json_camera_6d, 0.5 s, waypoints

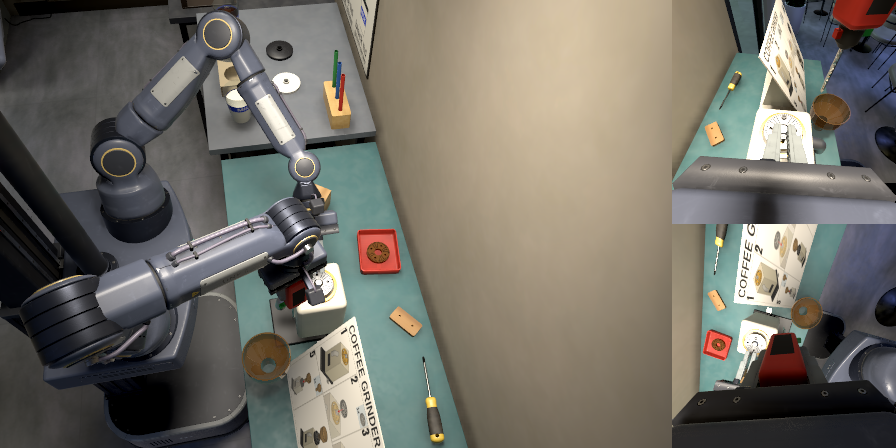R -79 118 968, -6 51 86, -85 43 -31, 42. L -42 96 1152, 12 98 14, -98 14 -14, 8. Base. Camera 1281, 5 -52 -85
{"right": {"position": [-0.079, 0.118, 0.968], "rotation": [0.528, 0.747, -0.404, -0.847, 0.430, -0.312], "gripper": 0.042}, "left": {"position": [-0.042, 0.096, 1.152], "rotation": [0.162, 0.116, -0.980, -0.979, 0.143, -0.144], "gripper": 0.008}, "base": [0.000, 0.000, 0.000]}

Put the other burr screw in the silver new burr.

{"right": {"position": [-0.079, 0.117, 0.967], "rotation": [0.528, 0.747, -0.403, -0.847, 0.430, -0.312], "gripper": 0.032}, "left": {"position": [-0.042, 0.101, 1.159], "rotation": [0.162, 0.116, -0.980, -0.979, 0.144, -0.145], "gripper": 0.000}, "base": [0.000, 0.000, 0.000]}
